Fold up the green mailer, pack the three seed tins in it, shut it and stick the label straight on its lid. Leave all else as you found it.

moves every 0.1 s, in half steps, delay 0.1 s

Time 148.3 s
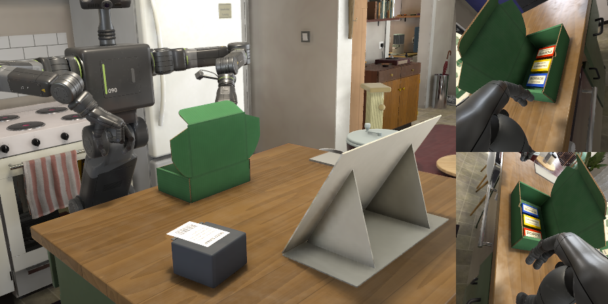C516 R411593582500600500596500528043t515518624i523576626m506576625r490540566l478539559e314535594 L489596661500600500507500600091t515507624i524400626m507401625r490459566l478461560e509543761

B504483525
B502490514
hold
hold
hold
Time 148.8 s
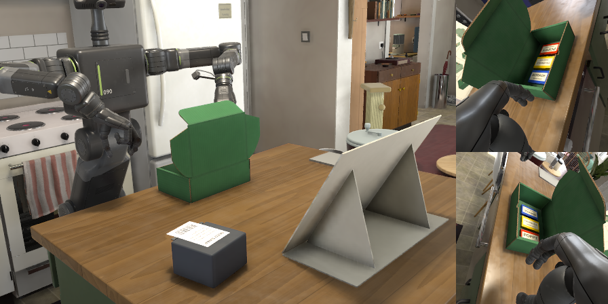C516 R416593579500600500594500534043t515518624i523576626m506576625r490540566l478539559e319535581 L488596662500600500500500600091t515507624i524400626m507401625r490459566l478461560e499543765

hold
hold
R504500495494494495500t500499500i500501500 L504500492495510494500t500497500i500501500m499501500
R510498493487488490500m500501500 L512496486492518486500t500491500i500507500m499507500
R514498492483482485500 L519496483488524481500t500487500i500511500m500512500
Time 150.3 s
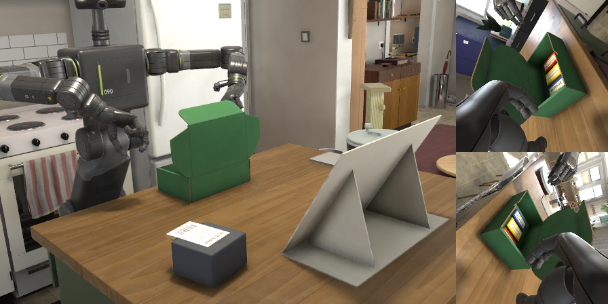C516 R427590570539587471571492570044t515517624i524576626m507577625r490540566l478539559e319541581 L502592649530588464558513580039t516479624i523425625m506425625r490460566l479461559e500547762

R515500486479478483500e503508498 L522498483486530478500
R516498488479480483500e503512498 L521498481486530478500
R516500488482480483500 L523496480486528478500
R518498487481480482500 L524496482486530478500
R518500484481478482500 L524496482484530479500
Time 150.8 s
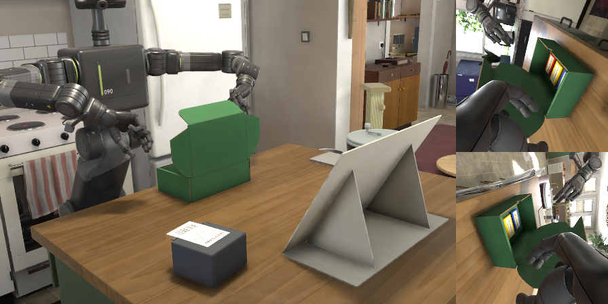C516 R433589566558574466555495583044t515517624i524576626m507577625r490540566l478539559e320545581 L509590643533576444580508560045t515483624i524423625m506424625r490459566l478461560e501551759

R522500483484478482500 L524498479485530481500
R524500482487476482500 L526498475484530482500e504516469
R527502479488474481500 L525500471481530485500e506518458
R530504477491474482500 L525502466480530487500
R533504477493474480500e555542493 L524504462480532490500
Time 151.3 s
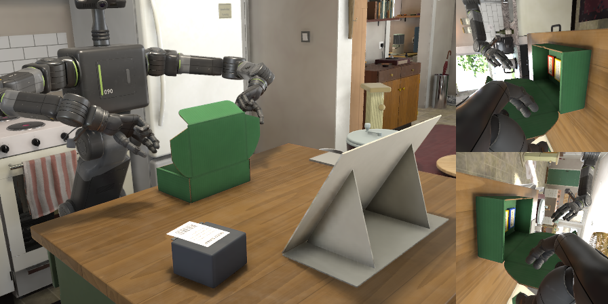C516 R440589561576558472535499594044t515517624i524576626m507577625r490540566l478539559e325552580 L516589635526561425594502534045t515483624i524423625m506423625r490459566l478461560e502557751

R534502479494474482500e560546497 L525504461478530494500
R531506479494474482500e567542499 L524504459478530494500
R530504480494476482500e570532502 L521504461478530494500e491530412
R525502483496480485500e565522503 L519500468482524496500e486526415
R519502488497486490500e552512503 L513506478488516497500e487516430
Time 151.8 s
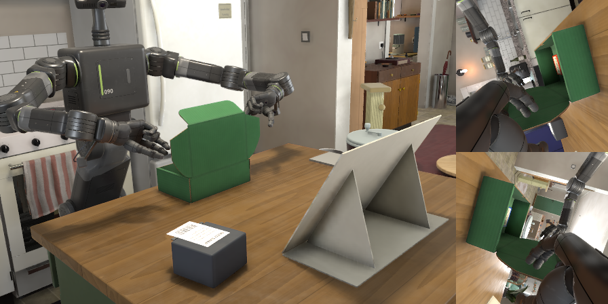C516 R450589555590543490511500599044t515517624i524576626m507577625r490540566l478539559e341563579 L521588624505544410600501506045t515483624i524423625m506423625r490459566l478461560e501565732

L507502490493508498500e493504460
hold
R498500504500500500500
hold
hold
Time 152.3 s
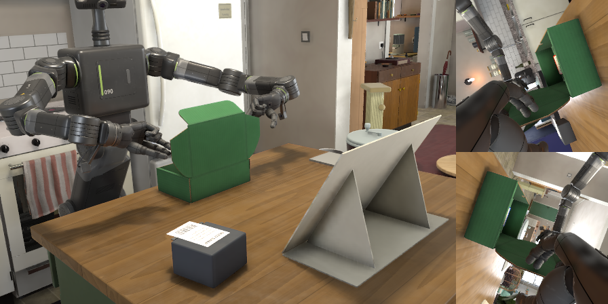C516 R452589554591540494507500600044t515517624i524576626m507577625r490540566l478539559e348565580 L523588622500540408600500500045t515483624i524423625m506423625r490459566l478461560e499568723

hold
hold
R498500504
R496498508 L496500505
hold
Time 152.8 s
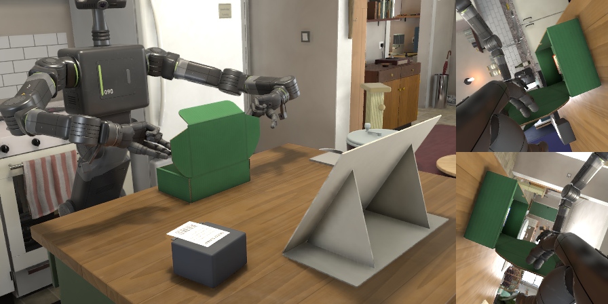C516 R452589555591540494507500600044t515517624i524576626m507577625r490540566l478539559e348565580 L523589621501540408600500501045t515483624i524423625m506423625r490459566l478461560e499568723

L498500504
hold
hold
R512502519498504501500t500502500i500498500m500498500 L483502491500498500500t500497500i500501500m500502500
R524502535498508501500t501504500e492516503 L466502478500494500500m500501500
R531502537t501516497i500492498m500493498r500500498l501500499e503522508 L462502473t501488499i499505500m500505499r500500499l501500499
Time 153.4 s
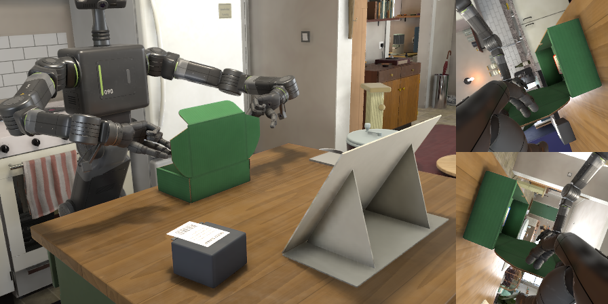C516 R453589556591541493508500600044t515517624i524576626m507577625r490540566l478539559e347565580 L522589621501540408600500501045t515483625i524423625m506424625r490459566l478461560e499568724

R531500531500504500500t500501500i500499500m500499500r500500501l500500501e518520507 L467502473t500498500i500502500m500502500r500501500l501500500
R533500527t501513497i499492498m500493498r500500499l500500499 L471502472t500494499i500503500m500504499
R531502524t500497501i500500501m500500501r500500501l500500501 L474502472500498500500t501485496i499508499m500509498r500500497l500500498
R520500510500506500500t500501500i500499500m500499500 L491502482502494499500t500499500i500504500m500504500r500499500l499500500
R509498498500510503500t501511498i500496500m499495499r500500499l501500499 L503500490503490500500t500495499m500502500r500499499l500500499
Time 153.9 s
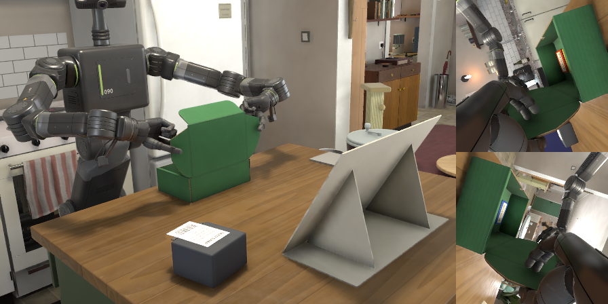C516 R461589564591541489511500599026t516528623i523569624m507570624r490540565l478539559e350570581 L514589613504540409600500504030t515474623i524429625m506429624r490460566l479461559e499570722

R499500496500504503500t502526491i499488497m499488496r500500497l501500497 L504500499503494500500t501487496i499506498m500507497r500500498l500500498
R494500499t502528490i499487496m499486495 L502500506502500499500t503470488i498513496m499513495r500500497
R492500503500502500500t501521492i499487496m500483494r500500497l501500497 L497500510499500498500t503472488i498513495m499514494r500500497l501499497
R490500507500506500500i499489497m499482493r500500497 L493500510500494500500t502481492i499512497m499517494r500500497l501499498
R487500510500510500500t501515493m499482493l500500498 L492500513500490500500i499510497m499518493r500500497l501499498
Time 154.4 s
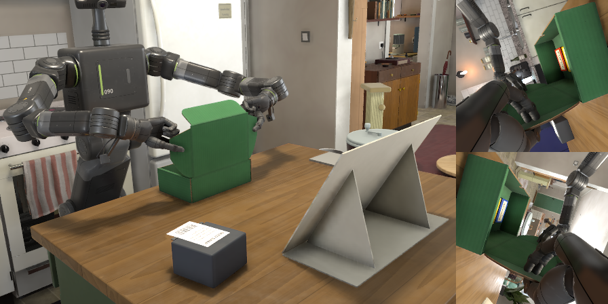C516 R462589563589542486515500599005t517543619i523560622m506566623r490540563l479539556e349569581 L514589612507542409600500507005t516457619i522440622m506434623r490459562l479461556e499570723

R486500511500510500500t502519491i498489496m499483493r500500497l500500498 L491500514500490500500t502484493i499511497m499519493l500500498
R486500511500510500500t503521490i499489496m500484493l500500498 L491500514500488500500t502481492i499511497m499518493r500500497l500500498
R488502511500512500500t503522490m500483493r500501497l500501498 L491502514500488500500t503479491l500500498
R490502510500512500500t503522489i499488496l500501498 L491502514500488500500t503478490i499511496m500517492r500499498l500499498
R490502510500510500500t502523489m498483493 L491500512500490500500t503477489i499513495m500518491r499499498
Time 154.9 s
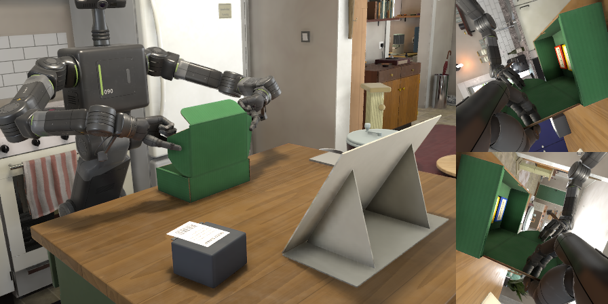C516 R460588566588542479523500597000t516543621i523556623m507560623r490540559l479539553e343570581 L511589614514542410599499515001t515457621i522443623m505439624r490460558l479460553e499571730

R492502506500508500500t502524488i497487495r499501498l500501499 Lm500519491l500499499
Ri497486494m498483492l500501499 L499500506498496501500i499514494r499499499l500499499
Rt504525487 Lt504476488i498513495
Rm501482491r500502499l500501499
Lt505474487i498511495r500499499
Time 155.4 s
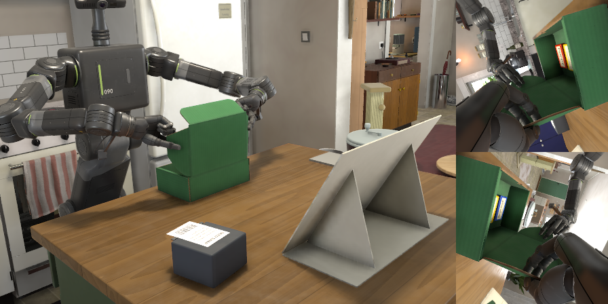C516 R459589568587542476527500596000t514543621i522555623m504559624r490541556l478541551e340570581 L510589615518542411598500519000t513458622i523446623m501441624r490458556l478458551e500571733

hold
Rm496485492
R496502498498504501500 L502500503500496500500
R496502505498514501500 L497500502500486500500
R498502511498526501500 L490500503500474500500e507484530
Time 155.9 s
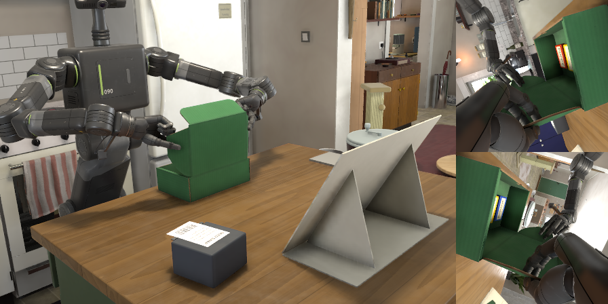C516 R459589568587542475527500596000t514542621i522555623m507558624r490543556l478542551e340570581 L510589615518542411598500520000t513458622i523446623m501442624r490457556l478458551e500571733

R498502517500534500500e470468493 L485500504500466500500e509474538
R497500520500538500500t506526487i498486494m499484492 L482500503500462500500i497512494m504517490
R498500517499530498500 L487500502498470501500
R500502510499522498500 L491500502497478500500t505473486i497514493m503519490
R500502507500518500500 L494500499500482500500i498514494m501517492
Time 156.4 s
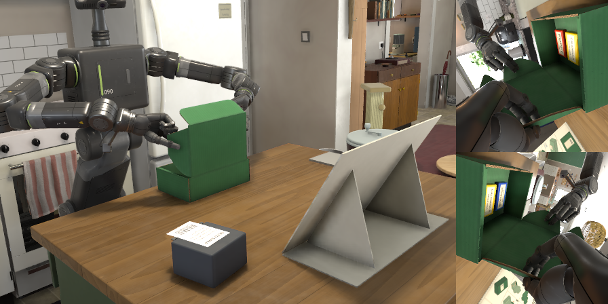C516 R459589571577542453552501586000t516542622i523554623m510557623r490543556l478542551e334562580 L507589616541542419590499545000t514458622i522446623m504443623r490457556l478458551e501566741

R500504507501516502500 L494500499500482500500
R500504510500516500500 L493502500500482500500m497512494e506464498
R501502512500518500500 L490502500500482500500
R503502510500518500500 L489500498500484500500
R503502508500520500500e507558510 L490498497498482501500i500513494m499513493
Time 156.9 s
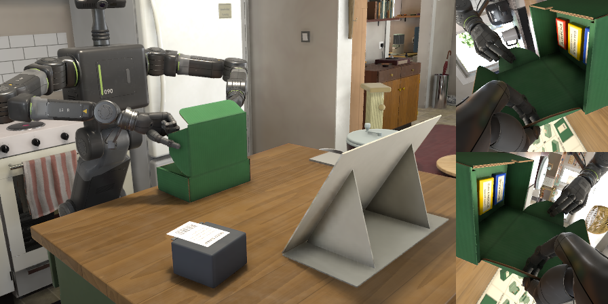C516 R459589573569542442564501577000t516542622i523554623m510556623r490543556l478542551e334558579 L506589615553542426581499558000t513459622i520446623m506444623r490457556l478458551e503558741

R503502508500520500500t505528486e514558512 L490500497500480500500
R508502514500526500500e525562513 L485502497500474500500e482568483
R513502520500534500500 L478500491499468498500e476576468
R518502524500536500500 L475500484499464498500e475568454
R521502524497532500500 L474500479499468498500e476552445
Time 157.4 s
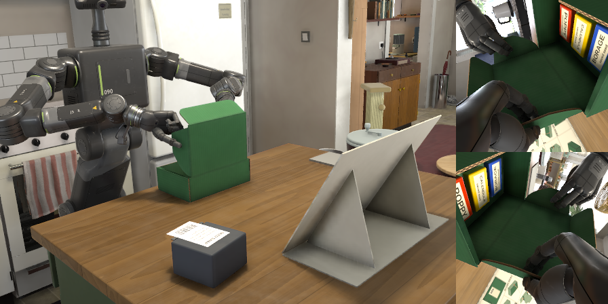C516 R460589575555543428579500561000t516542622i523554623m509556623r490543556l478542551e339574582 L503589614567542439567499574000t514458622i522447623m505445623r490457556l478458551e499573737

R509510528492522496500i498486493 L471510495495480494500i498514493e477546470
R491520534486510491500 L467520515489492486500e479544506
R477532535478500487500 L465532529484502479500e475550534
R470542533472492486500 L470540533482508473500e469554549
R469548526471488485500 L475544534481512472500e466552558
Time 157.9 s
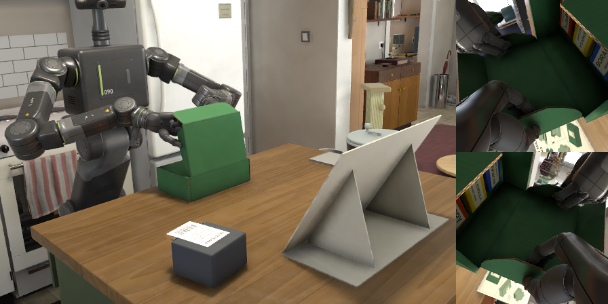C516 R460591581544531416588499547000t516542622i524555624m509554623r490543556l478542551e344586588 L497591615580531448555500584000t514458622i520445624m504447623r490457556l478458551e493587734

R472550519471482485500 L481546532481516472500i500516492m501510495e466546564
R473548511475476487500 L488544527483524478500
R475542504482472489500 L495538524487530482500m500509496
R482534499488472494500 L499534518492528489500i497517491m499508496
R488526497493476498500 L501526512495524494500
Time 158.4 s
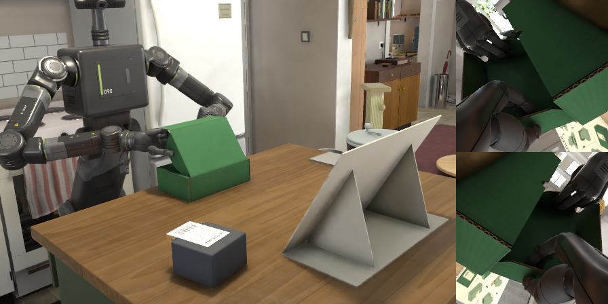C516 R452599586562503421579499562000t516542622i525554624m509554623r490543556l478542551e327596596 L493599623573503432568500573000t515458622i523446624m506447622r490457556l478458551e484598750

R495518496497486500500t506527486i495485493m496488494 L502518506
R499514498 L501512502502506499500
L499510498
Rt509527486i499483492m500489495
Lt504476489m500507497
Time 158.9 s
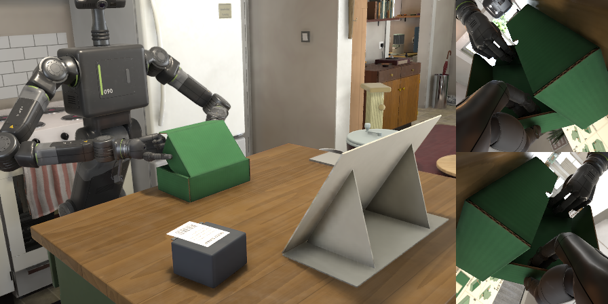C516 R451601586570499428572500570000t513542622i520554624m505555623r490543556l478542551e323597599 L493601625565498424576500565000t515459622i526447623m506446622r490457556l478458551e482599754

R500506497 Lt501489496i497506497m500503499
Lt500501500i500499500m500499500
Ri500483491m499488494
Lt500501500i501498500m500498500
Lt501501499i501498500m500498500
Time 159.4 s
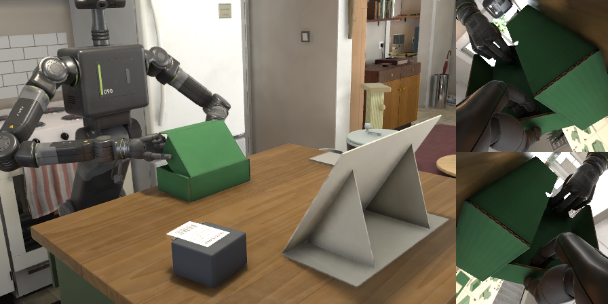C516 R451601586570500428572500570000t514542622i520554624m507555623r490543556l478542551e323597599 L493601625565499424576500565001t514461623i526446623m506445623r490457556l478458551e482599754

Lt501504499i501495500m500495500r500500501
Rt507527486i496485492 Lt501510500i500491501m500491501r500503503l500500503
Lt501510502i500491502m500492502r500502506l501502505
Li499493502m500494502r500501504l501503505
Ri499483491 Li498496501r500500503l501502504
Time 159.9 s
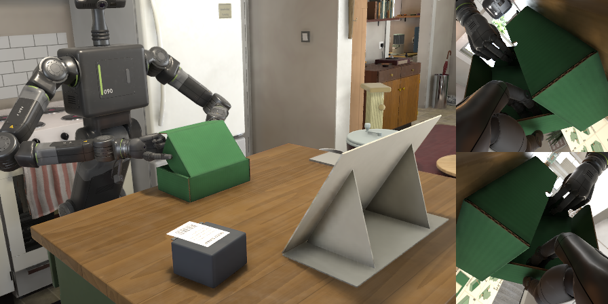C516 R451601586570499428572500570000t515542622i521554624m508555623r490543556l478542551e323597599 L493602624565499424576499565017t515469623i527438624m506437624r490460559l478459553e482599754

Lm500498501r500500503l500500503
Li498499500l500500502
L497502502r500500503l500500502
L493500508r500500504
L483498521
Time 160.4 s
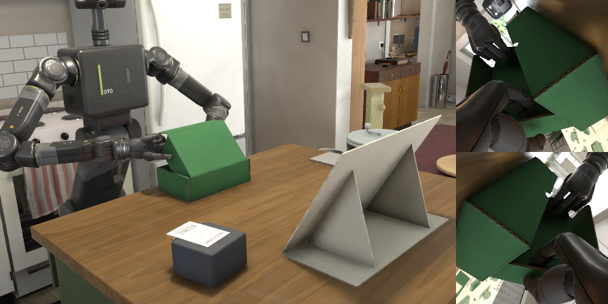C516 R451601586570499428572500570000t514542622i520554623m508555623r490543556l478542551e323597599 L493602625565499424576499565024t515473624i524434625m506434625r490460564l478461558e482599754

L471500535
L457500555501498502500
L447498573502496503500t500502500i500498500m500498500
L467494565506490508500t500507500i500493500m500492500
L502490546511480514500t500513500i500487500m500487500
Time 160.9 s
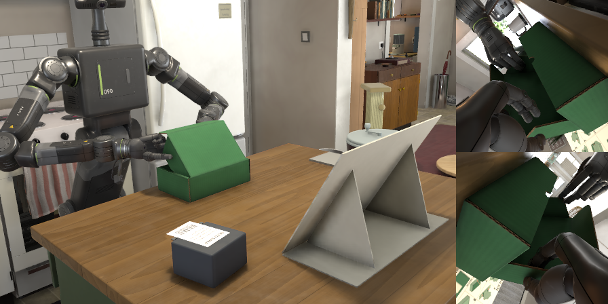C516 R451601586570499428572500570000t514542622i520554623m508555623r490543556l478542551e323597599 L484601637566501425575500566025t515473624i524433625m506433625r490460567l478461559e479598766

L524488532515474519500t500516500i500485500m500485500
L529488525516472521500r500500499
L529488525516472521500
Ri500482490 L529488525516472521500t500502500
L526486521516472521500
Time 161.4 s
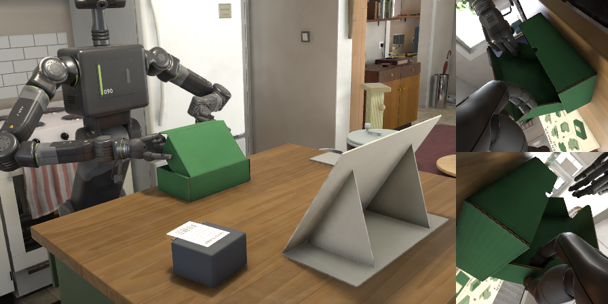C516 R451601586570499428572500570000t514542622i520554623m508554623r490543556l478542551e323597599 L488598647579521442559502581058t515490624i524417625m506417625r490460566l478461559e484589770

L522482516517472522500
L514472502515472523500
L503462488511472524500
L496456478511474524500
L493454475512474526500
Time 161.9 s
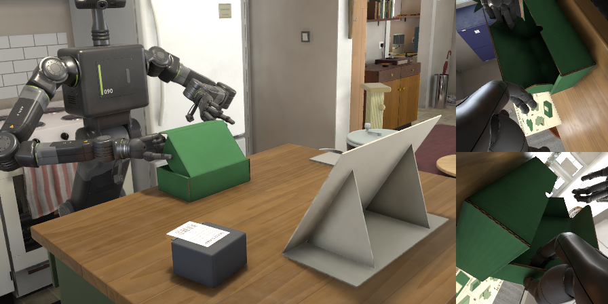C516 R451601586570499428572500570000t514542622i520554623m507554623r490543556l478542551e323597599 L493592651583545468536500593059t515490624i524417625m506416625r490460566l478461559e489588758

L493454475512474526500
L492454473512474526500
L493456475511474524500
L495456474511474524500t500501500i500498500m500498500
L491462472509472526500t500502500i500497500m500497500
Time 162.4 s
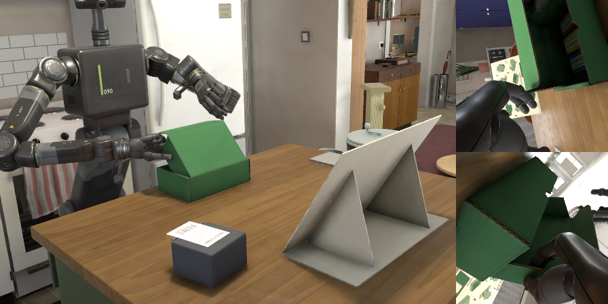C516 R451601586570499428572500570000t514542622i520554623m507554623r490543556l478542551e323597599 L491580645575566492514496599059t515490625i524417625m506416625r490460566l478461559e493586729

L487470470507472525500e496458412
L483482465504472525500e501450432
L482494463501472524500e502448446
L479502463499472526500e500452454
L478504461497472525500e500454460
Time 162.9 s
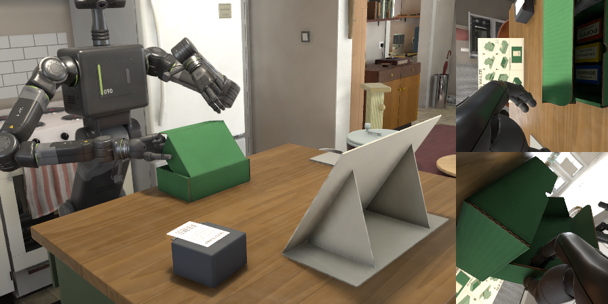C516 R451601586570499428572500570000t514542622i520554623m507554623r490543556l478542551e323597599 L487573637556582513490491599063t515492625i524414625m506414625r490460566l478461559e492575708

L478506461497472525500e497456462
Rt509527486i500483491 L478506461497472525500e496454465
L478506461497472525500e495460471
L478508464497472525500e493460470
L478506464495472524500e492460473
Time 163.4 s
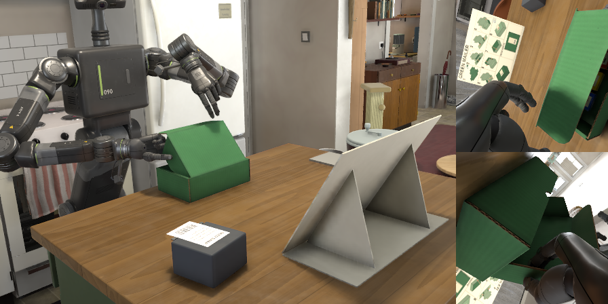C516 R451601586570499428572500570000t515542622i520554623m507554623r490543556l478542551e323597598 L480575626530592523466488593064t515492625i524414625m506414625r490460566l478461559e491564699

L479508466495472524500e492458473
L478506464497472525500e491458474
L478508464497472525500e489462476
L478506464497472525500e486466475
L479508466497472525500e486476478
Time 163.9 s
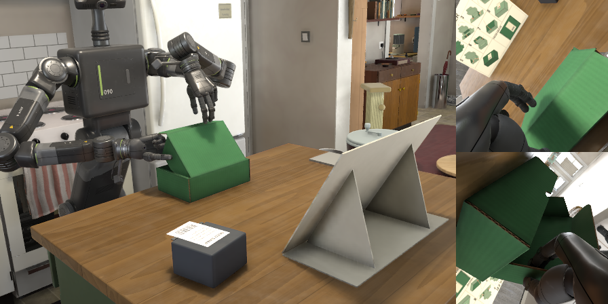C516 R451601586570500428572500570000t515542622i520554623m507554623r490543556l478542551e323597598 L473577616502597525446480582064t515492625i524414625m506414625r490460566l478461559e489554692

L483506471497476520500e487474480
L487506480498482514500e493478490
L492502489497490510500e496484495
hold
hold
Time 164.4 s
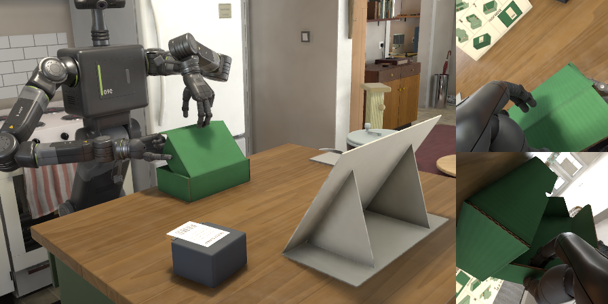C516 R451601585570500428572500570000t515542622i520554623m507554623r490543556l478542551e323597599 L468578608482596521436472571064t515492625i524414625m506414625r490460566l478461559e486548688

hold
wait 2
L502502503
hold
L501502504
hold
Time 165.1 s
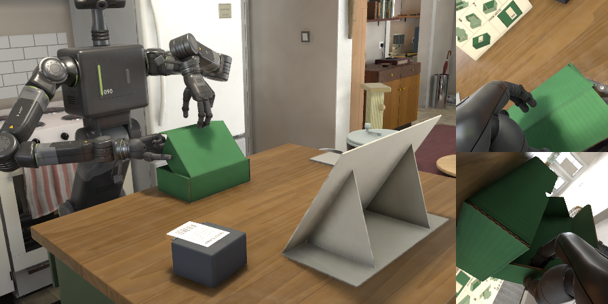C516 R451601586570500428572500570000t515542622i520554623m507554623r490543556l478542551e323597599 L468578608481596521436472571064t515492625i524414625m506414625r490460566l478461559e486549688

hold
L500518503498500497500m500501500
Rt506520491i500486493m498490495 L498534501496500495500
Rt502507498i500496499m499497499 L496540501495498496500
Rt500499500i500501500m500501500 L496534501495498496500
Rt500499500i499501500 L498520501
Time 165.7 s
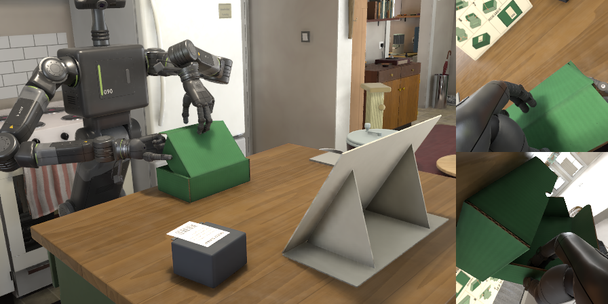C516 R451601586570500428572500570000t514541623i521554623m507554623r490543556l478542551e323597599 L468583608484597519435475571063t515492625i524414625m506414625r490460566l478461559e487552689

Rt501499500i499502500m501502500
R496502505t501498500i499502500m501502500
R490498513t501492500i500507500m501506500r500499501l500499501
R476496528t500489501i501509501m500508501r500499502l500499502 Lt500498500
R461498542m500507501r500498506l501498507
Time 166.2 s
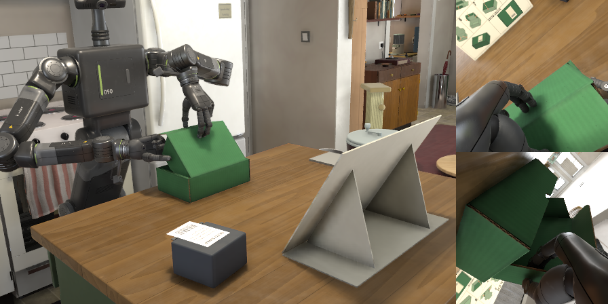C516 R450602586570500428572500570005t515538623i520558624m508558623r490543556l478542551e322597599 L468586608484597517434477571065t515494624i524414625m506414625r490460566l478461559e487553689

R441498555501500502500t500494501i502505501m499504501r500499504l501498506 Lm500499500
R431496555506504505500t500496501i502504501m499503501r500497504l501499506
R445494520517508509500t501491501i502508501m499508501r500498503l501499503 Lt500498500
R463492478527514515500t500487500i502513500m499513500r500499503l500500502 Lt501498500
R476492455529516518500t500488500i501512500m500512500r500500502 Li500501500m501501500
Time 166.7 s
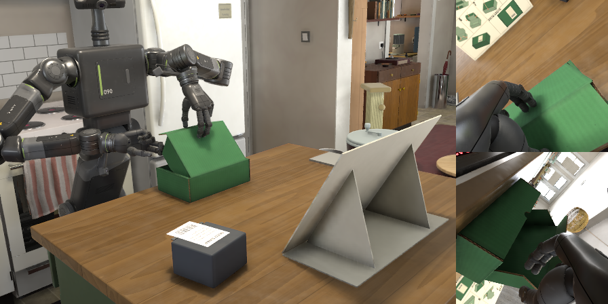C516 R436600596568507427573499568027t515526624i522568625m507568625r490539562l479539558e310592600 L467586608484597517434477571064t515492624i524414625m506413625r490460566l478461559e487553689

R479492453529516518500r500500502
R480492455529516518500r500500502 Lm501501500
R483492455532516519500r500501501 Lm500501500
R495498454533514517500r500501501 Lt500498500
R512502453535512516500 Lm499502500
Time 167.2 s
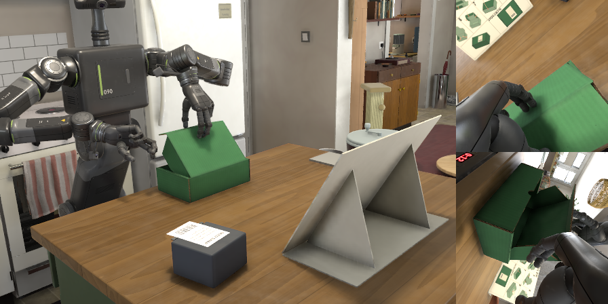C516 R430599583553538424583495555050t515514624i523580625m507579625r490539565l478539559e309576591 L468586608484597517434477571064t515492624i524414625m507413625r490460566l478461559e487553689

R530508454537508515500
R543512455537506512500
R550514457537506512500
R551514458537504512500 Lt500499500
R551514458537504512500
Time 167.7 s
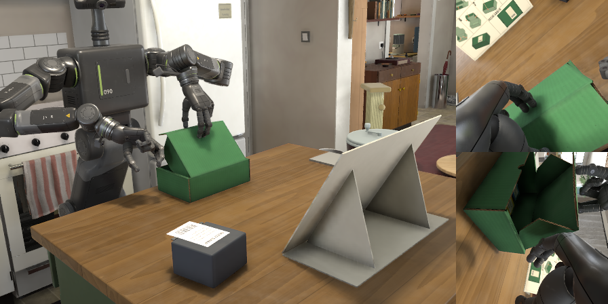C516 R437602570540568438588490546051t515514624i523580625m507579625r490540566l478539559e320569584 L468586608484597517434477572063t515492624i524414625m506414625r490460566l478461559e487553689

R550516457537504512500 Lm500502500
R550516457538506511500
R553516460537506509500
R561524481537504509500
R566530505536504511500
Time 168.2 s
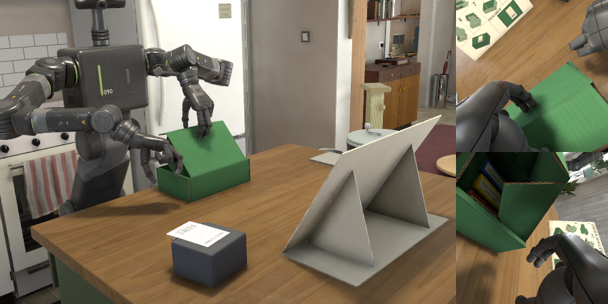C516 R451607559529589464591486538051t515514624i523580625m507579625r490540566l478539559e340567580 L468586608484597517434477572063t515492624i524414625m506414625r490460566l478461559e487553689

R565534529532502509500
R557532542525502506500 L499504506499500498500t500498500i500501500
R537528545515502503500e540506510 L496510508491500492500m500502500
R515516536506502501500 L492516513482500483500t500496500i500503500m500501500
R501506522 L489520516476500478500t500492500i500504500m500503500
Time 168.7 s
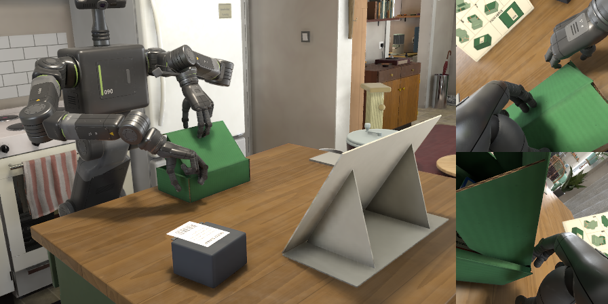C516 R466616566521597489593483532051t515514624i523580625m507579625r490540566l478539559e360571583 L468586608487598515434480572062t515492624i524415625m506415625r490460566l478461559e488554690

L490524513473500478500r500500499l501500499
L491524512471500475500t500493500i500505500m500505499r500500498
R501502504i501500500 L494526509471500475500t500494499i500505500m500505499l500500498
L496524508471500475500t500494500r500499498e508514517
R501502504500498500500 L496524508472500473500t500494500i499504500m500503500l500500499
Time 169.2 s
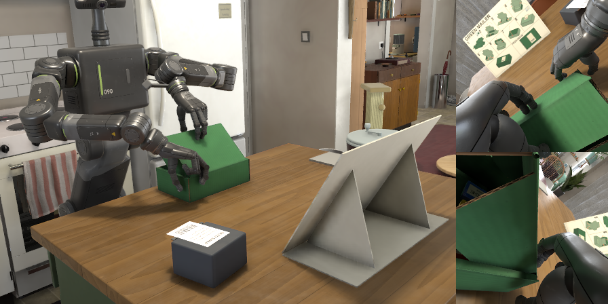C516 R466616569522597489593483531051t515514624i523580625m507579625r490540566l478539559e359571583 L466591610509599491433513573052t515486624i524419625m506419625r490460564l479461558e491560697

L496522505472500473500t501493500i499504500m500503500
L498520504471500475500i500504500m500503500
Ri502500500 L500518503476500478500t501495499
L501516502482500483500
hold
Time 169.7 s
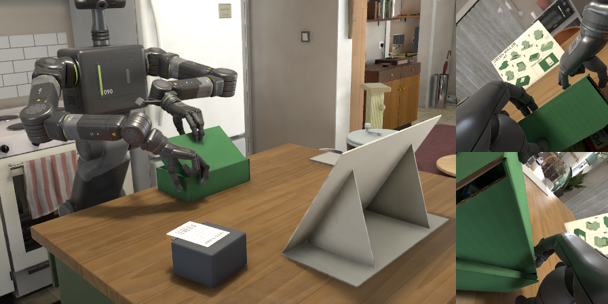C516 R466616569522597489593483532051t515514624i523580625m507579625r490540566l478539559e360572583 L466595610531589467440545566043t515481624i524424625m506423624r490459563l479461557e491565699

L501508502496500498500
Li500502500
hold
L501506502498500497500
L498516507491500492500
